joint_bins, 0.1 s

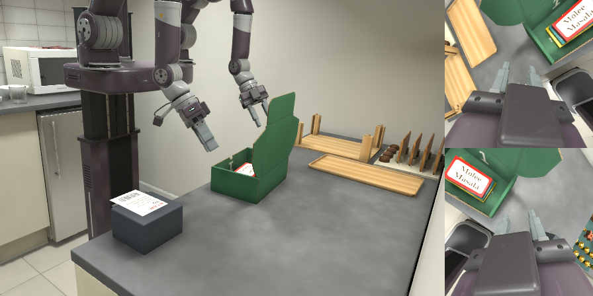R joints 1 27 42 111 -13 -37 -36, 454 -165 165, 58 13 -81, 64 -69 35, 40. L joints 7 24 45 111 -16 -37 -41, 445 199 168, 58 -10 -81, -64 -66 -38, 39. Torso joints 877. Base. Camera 921 -887 443, -49 82 -31, 85 53 5

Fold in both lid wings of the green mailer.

139 139 105 128 72 140 170 109 137 144 97 128 65 138 180 107 128 128 128 128
